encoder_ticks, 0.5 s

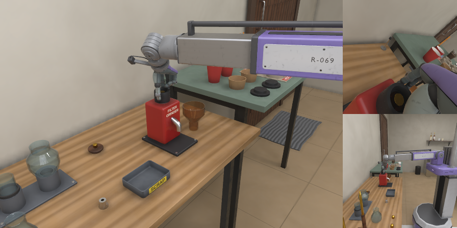R joints 0 87 191 -36 -79 81, 762 -102 204, 0 2 -100, 24 -97 -2, 65, tips 15 8 122, 24 88 123, 6 88 123, -9 31 78, -18 32 70. Torso joints 705. Base. Camera 241 734 620, 45 -77 -46, -87 -49 -3
2050,3035,191,1644,1149,2965,65,15,8,122,24,88,123,6,88,123,-9,31,78,-18,32,70,705,0,0,2048

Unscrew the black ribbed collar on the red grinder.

2064,3040,307,1751,753,3554,48,15,17,122,24,78,123,6,78,123,-9,31,78,-18,32,70,705,0,0,2048
